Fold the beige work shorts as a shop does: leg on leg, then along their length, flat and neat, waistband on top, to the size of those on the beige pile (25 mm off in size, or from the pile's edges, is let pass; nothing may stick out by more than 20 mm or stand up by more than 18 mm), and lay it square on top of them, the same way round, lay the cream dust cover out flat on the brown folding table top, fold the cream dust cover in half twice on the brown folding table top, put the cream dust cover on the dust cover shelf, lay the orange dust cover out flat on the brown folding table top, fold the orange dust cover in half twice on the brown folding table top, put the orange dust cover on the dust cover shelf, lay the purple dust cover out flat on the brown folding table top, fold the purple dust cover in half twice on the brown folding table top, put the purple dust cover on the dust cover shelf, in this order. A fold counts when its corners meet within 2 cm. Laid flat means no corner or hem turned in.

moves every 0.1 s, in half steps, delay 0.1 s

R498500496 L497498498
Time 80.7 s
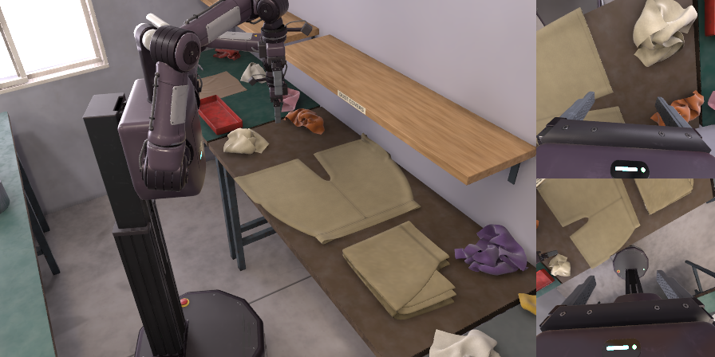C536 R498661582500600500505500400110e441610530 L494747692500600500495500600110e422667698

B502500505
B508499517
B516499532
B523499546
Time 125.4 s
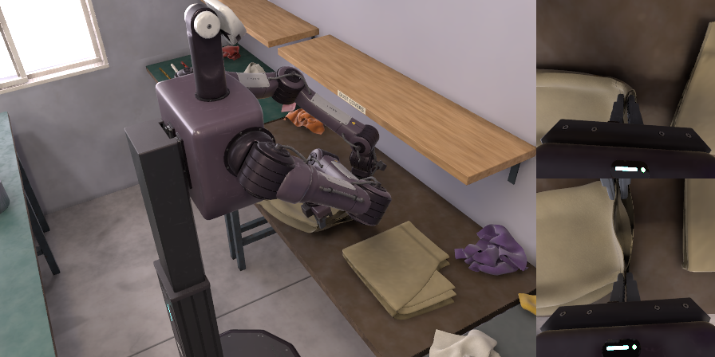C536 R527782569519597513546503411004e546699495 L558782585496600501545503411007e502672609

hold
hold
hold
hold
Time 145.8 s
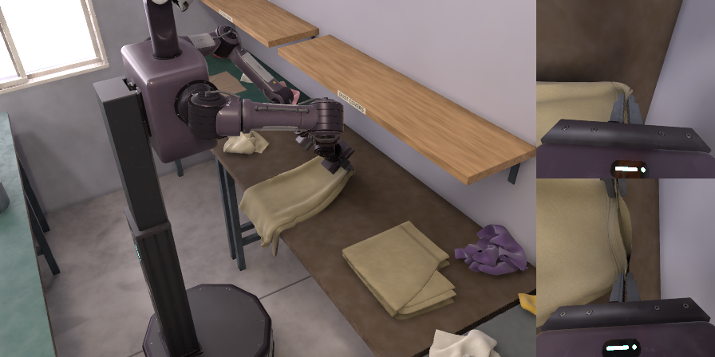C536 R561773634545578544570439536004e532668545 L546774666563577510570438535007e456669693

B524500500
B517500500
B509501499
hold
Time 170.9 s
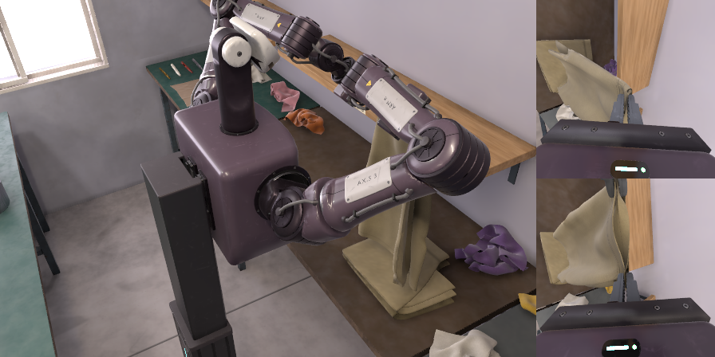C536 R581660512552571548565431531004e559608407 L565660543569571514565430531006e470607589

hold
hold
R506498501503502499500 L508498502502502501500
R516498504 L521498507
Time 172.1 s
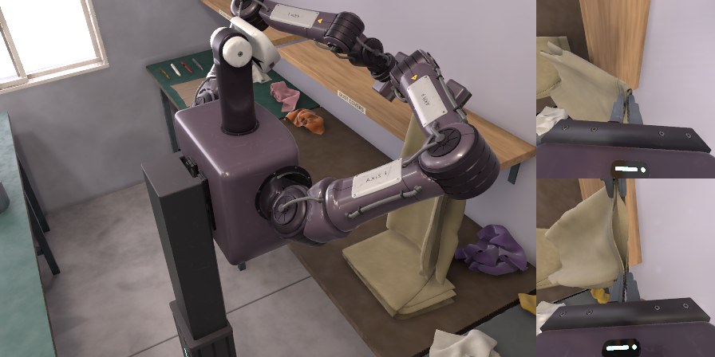C536 R608663520555567549563428528004e565613411 L593663551572568516563427527006e484610586

R473540491500500500500 L473544491497500501500e503514511
R441554479497500505500 L443556480495500506500e494516515
R428558474495500511500 L428558474495500511500
R426556473493500514500 L426554473493500514500
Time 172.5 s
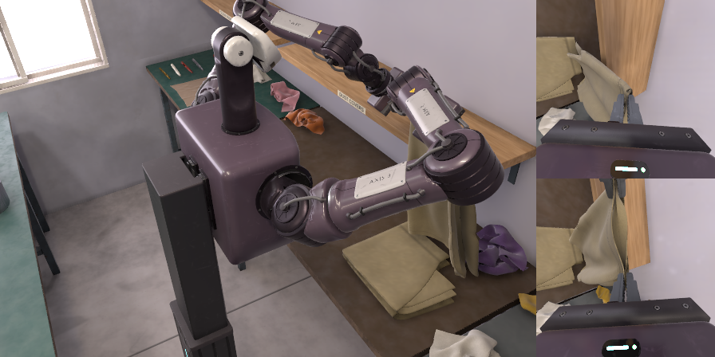C536 R598674516553570548566431530004e566616409 L584675548569571514566431529006e483613589

R430548475492500516500 L431548476492500516500
R435540478492500516500 L435540478492500516500
R443532480492500516500e500496504 L441532479493500514500e493502505
R449526481493500514500e498494504 L449524481494500512500e495498502
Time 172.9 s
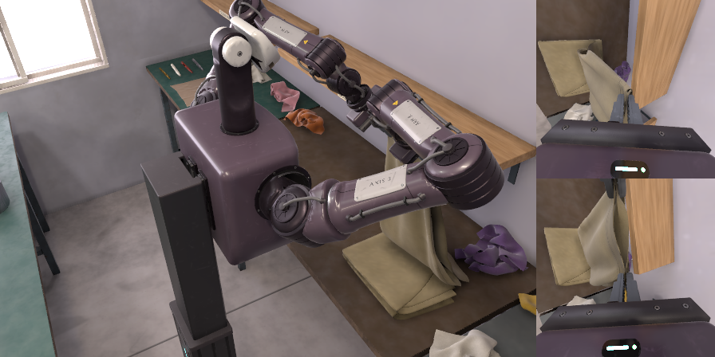C536 R585684511544579544573441533004e566616409 L570684543560579509573441533006e481614591

R457518482495500511500 L457518482495500511500
R465514484495500509500 L467512485495500509500
R476510490496500507500 L477510488498500508500
R484508492497500505500 L486510493499500506500
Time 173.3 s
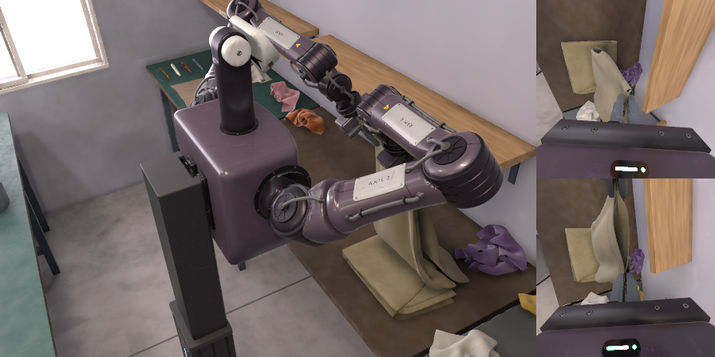C536 R577687508538583541577447535004e566616409 L563688540554584507577447535006e480614591

R491506495 L491506495
hold
hold
hold
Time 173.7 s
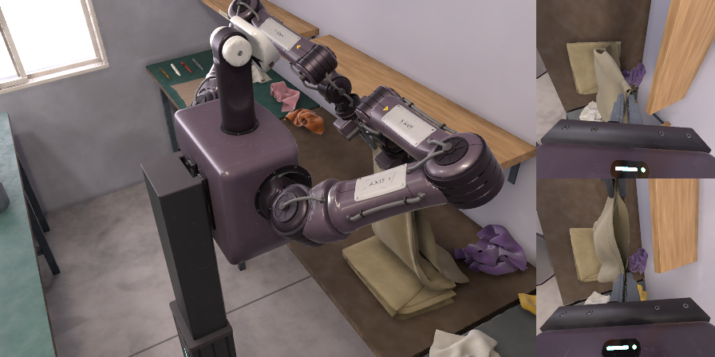C536 R576689507537584540578448536004e566616409 L562689539553584506578448535006e480614591

R496496498
hold
hold
hold
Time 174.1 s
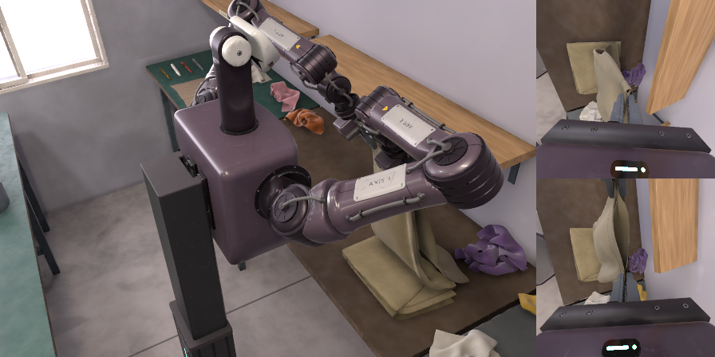C536 R576688507537584540578448536004e566616409 L562689539553584506578448535006e480614591

hold
hold
hold
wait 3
R489500499498500504500 L490498497498500504500
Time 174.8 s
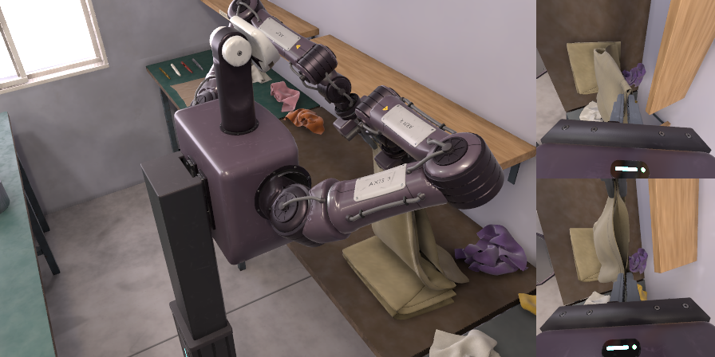C536 R576688507537584540578448536004e566616409 L562689539553584506578448535006e480614591

R479504496496500507500 L479502496496500507500
R472510492495500511500 L471510494494500508500
R469518491494500512500 L469518491495500511500
R471524492494500512500 L472524492494500512500
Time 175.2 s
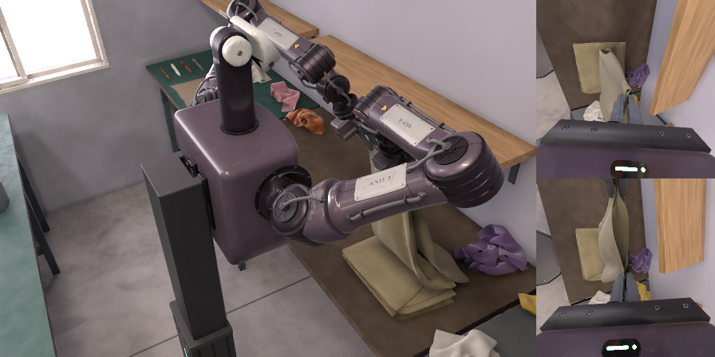C536 R572690506532587538581454537004e567616410 L558690538549587503580454537006e479616593

R477530493495500511500 L479530493495500511500
R482534495495500509500e508506511 L483534494495500509500
R485534494495500509500 L483534494495500509500e509510500
R483532494495500509500 L481534493495500509500
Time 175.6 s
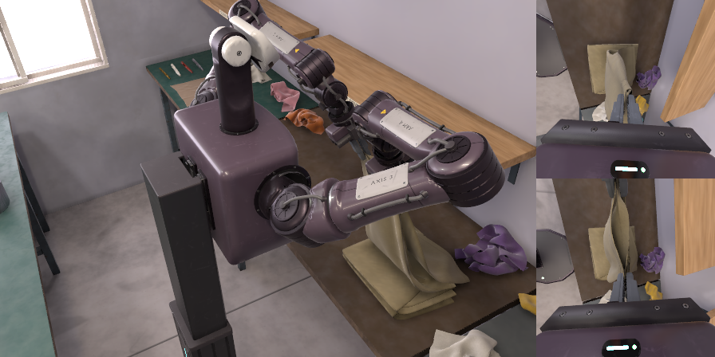C536 R568698505525591534584462538004e568618412 L554698537541591500584462539006e481618594

R481532493496498507500 L480532492495500509500
R481534493496498507500 L480532492495500509500
R481534493495500509500 L479532493496498507500
R481532493495500509500 L479534493496498507500
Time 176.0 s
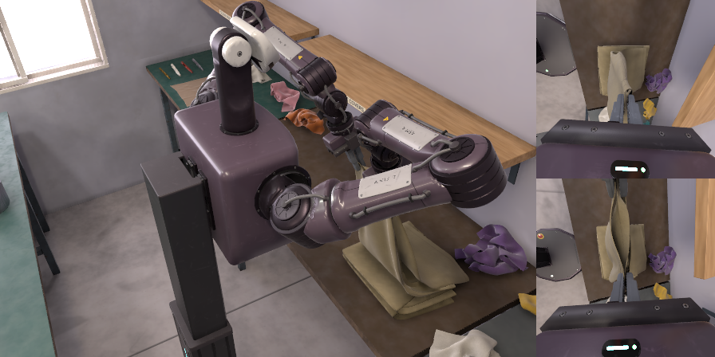C536 R565704504520593532586468540004e570620413 L550704536536593497586468540006e482621594

R483532494496498507500 L481532493495498506500
R482534495496498507500 L483532494495498506500
R482534495496498507500e509508518 L482532495496500507500e508514502
R484534496497498505500 L483534498497500505500e508512502
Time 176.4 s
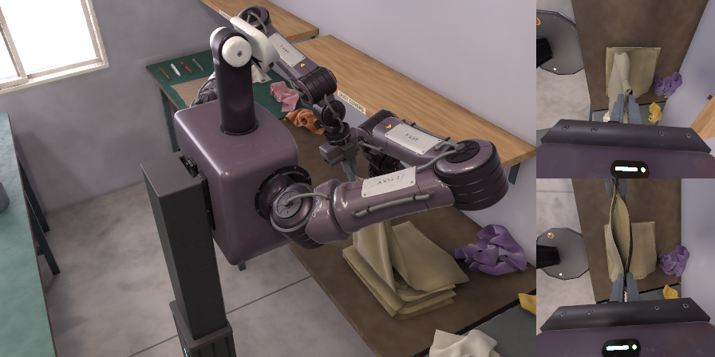C536 R561713503513595528587475542004e573623417 L546713534530595494587475542006e485625596

R485534499498498504500 L484534496498498504500
R485534499498498504500 L483536498498498504500
R487534500 L485534499
R491526500499498502500 L487524500499498502500
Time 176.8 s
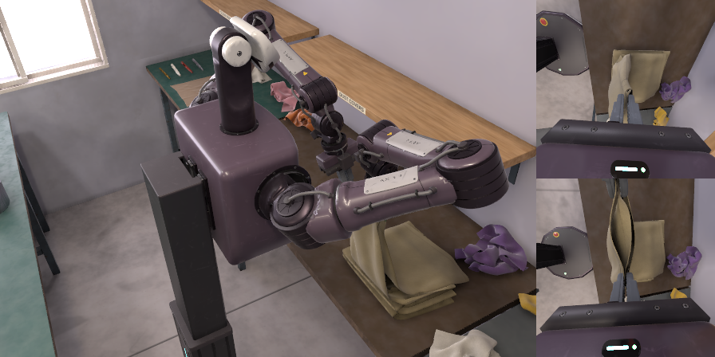C536 R558721503510596527587479543004e575627420 L543722534527596493587478544006e486629597

R493514501 L491514500
hold
R496500498
hold
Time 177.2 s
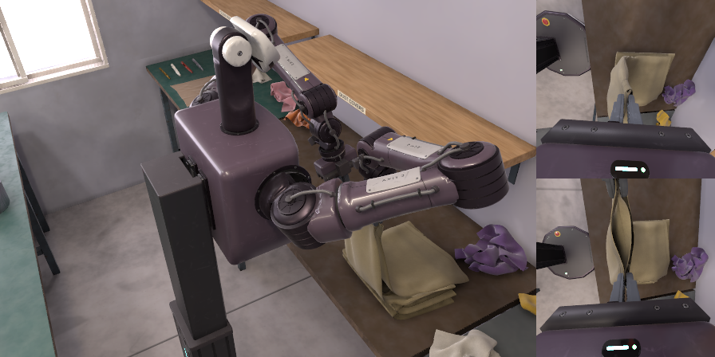C536 R557724503509596527587479544004e576628421 L542725534527596493587479544006e487630597

hold
hold
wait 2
R499500502 L497498501
hold
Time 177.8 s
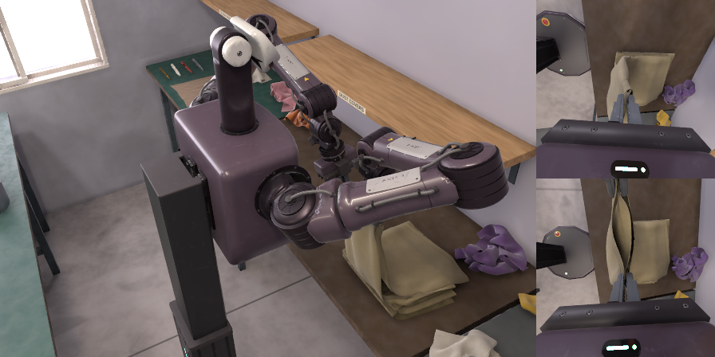C536 R558724503509596527587479544004e576628421 L542725534527596493587479544006e487630597

hold
hold
hold
L499500497
R496506495 L497506496
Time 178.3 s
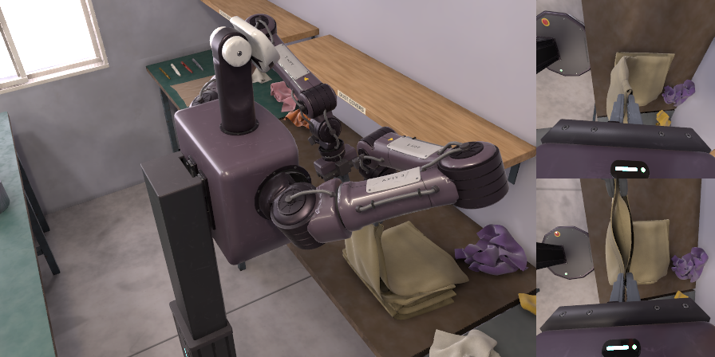C536 R558724503509596527587479544004e576628422 L542725534527596493587479544006e487630597

R494514495500502500500 L495514497500502500500
R490524493500504500500 L494524495500504500500
R488530492500504500500 L495530493500504500500
R488534489500504500500 L493534492500504500500
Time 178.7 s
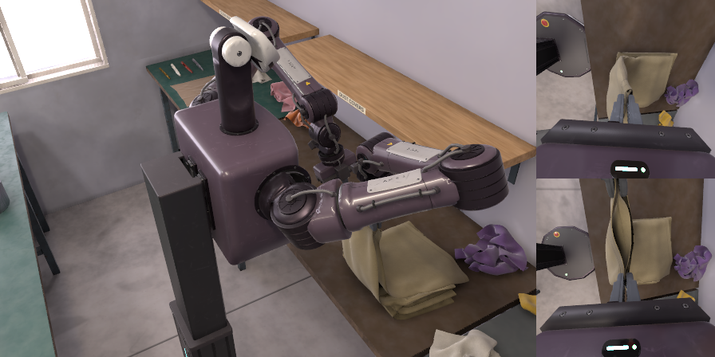C536 R556730502510596527588479542004e577631423 L541730533526596492588479542006e489633597

R488532489502504501500 L492532494500504500500e517514493
R488524492502504501500 L494524495500504500500
R492514494 L496514495
R496506495
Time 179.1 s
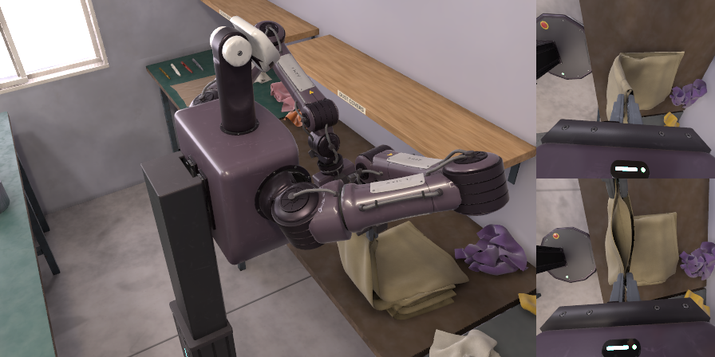C536 R555735500510596527589479540004e579634424 L541736532526596492589479540006e491635597

hold
R498500499 L498498499
hold
hold
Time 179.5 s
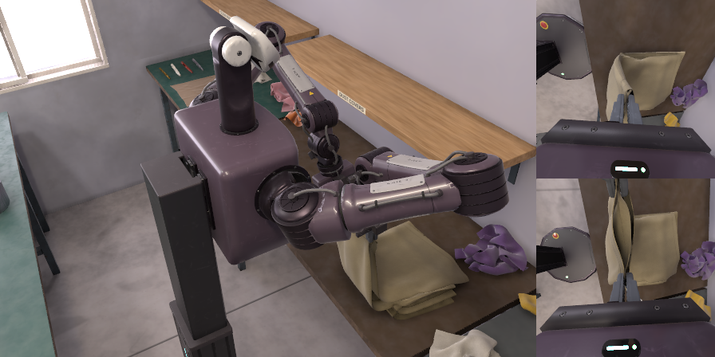C536 R554736500510596527589479540004e579635424 L541736532526596492589479540006e492636597

B495500500
B482500499
B466500499
B456501499
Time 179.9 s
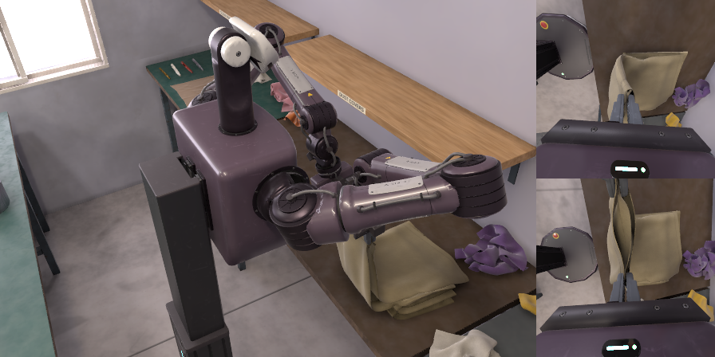C536 R549736497510596527590480540004e572635420 L535737529525596491590480540006e485635593

B453501499
B459500498
B473500499
B490500500
